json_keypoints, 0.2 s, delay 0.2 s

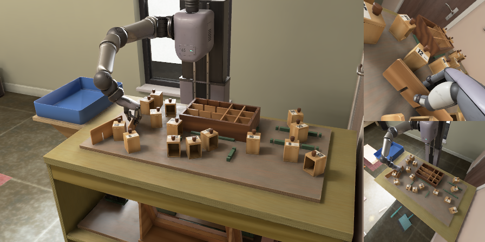R 565 -48 61, -1 0 -100, -29 96 0, 1, tips 13 31 104, 20 45 106, 5 45 106, -9 35 50. Base. Camera 1660 656 721, -81 -37 -46, -40 92 -3
{"arm": {"points": [565.9, -48.5, 181.0, 568.4, -58.7, 61.0, 562.1, -38.2, 61.0], "thumb": [12.9, 30.7, 104.3], "index": [20.3, 44.6, 105.9], "middle": [4.7, 44.8, 105.7], "ring": [-8.6, 34.5, 49.6]}, "base": [0.0, 0.0, 0.000]}

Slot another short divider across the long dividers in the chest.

{"arm": {"points": [562.8, -42.6, 258.6, 565.2, -52.9, 138.7, 559.5, -33.7, 138.6], "thumb": [13.8, 37.2, 102.0], "index": [19.7, 41.3, 104.6], "middle": [4.6, 41.9, 103.9], "ring": [-8.6, 34.6, 49.4]}, "base": [-0.1, 0.2, 0.000]}
